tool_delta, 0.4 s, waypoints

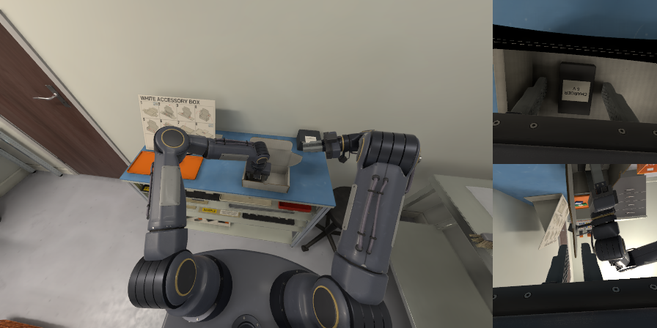R 253 494 498, -93 32 16, -17 0 -98, 17. L 56 686 479, 2 98 17, 99 1 -17, 74. Base. Head 8 50. Camera 703, 0 77 63, 100 0 0

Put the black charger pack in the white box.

R500500500500500500500 L505497455500500500501 B500500500
